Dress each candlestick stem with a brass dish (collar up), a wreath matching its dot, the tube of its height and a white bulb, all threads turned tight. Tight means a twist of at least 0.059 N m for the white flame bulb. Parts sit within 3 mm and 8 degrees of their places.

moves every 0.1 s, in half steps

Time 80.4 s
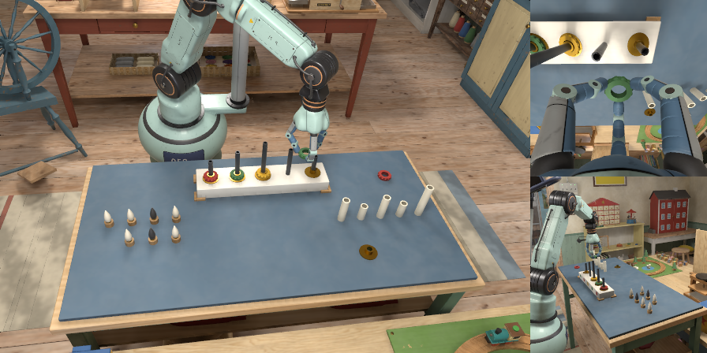C544 R543688470500600498593499464037t500474646i523514646m477513646e470598512

R558532577
R540550552
R521554527
R506552508
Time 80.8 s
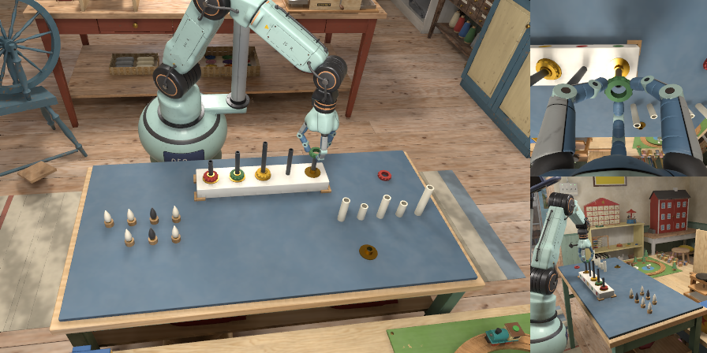C544 R551698480500600499593499464037t500474646i523514646m477513646e477600513

R500556500
R500558498
R500544498
R498524500
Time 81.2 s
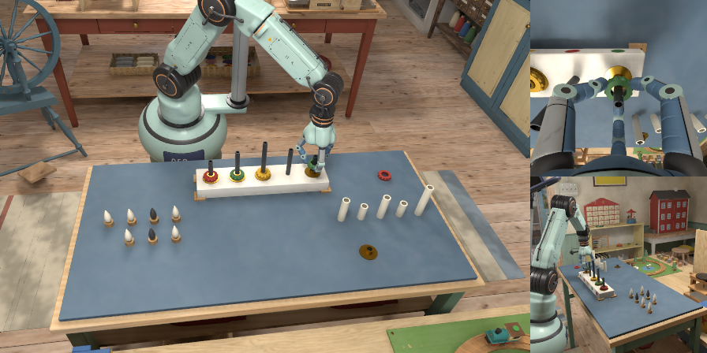C544 R551708480501600499593499464037t500474646i523514646m477513646e480603511

R498510500
hold
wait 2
R500502500
R500506500
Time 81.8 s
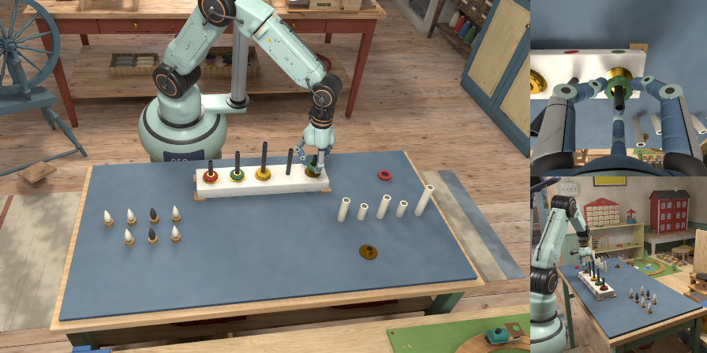C544 R550709480501600499593499464037t500474646i523514646m477513646e481603511

R500508500
R502510500
R500510500
R500510500
